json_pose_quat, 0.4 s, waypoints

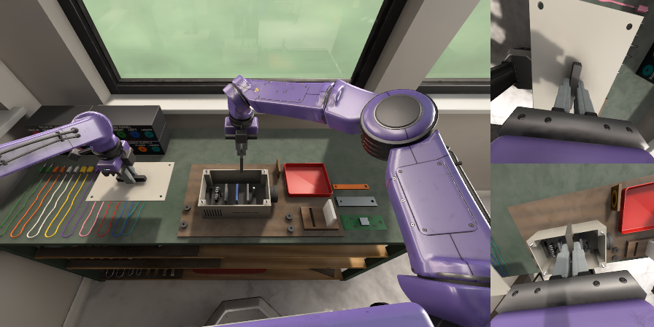R 587 -42 214, 0 1 -100, -10 -100 -1, 9. L 537 319 180, 0 0 -100, 100 -9 0, 13. Base. Head -6 52. Camera 126 -7 727, 62 -6 -78, -10 -100 0
{"right": {"position": [0.587, -0.042, 0.214], "rotation": [0.003, -0.999, 0.049, 0.001], "gripper": 0.009}, "left": {"position": [0.537, 0.319, 0.180], "rotation": [0.000, 0.739, 0.673, 0.000], "gripper": 0.013}, "base": [0.000, 0.000, 0.000], "head": [-0.100, 0.900]}

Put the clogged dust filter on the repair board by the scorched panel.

{"right": {"position": [0.634, -0.135, 0.188], "rotation": [0.001, -0.999, 0.048, 0.001], "gripper": 0.006}, "left": {"gripper": 0.007}}
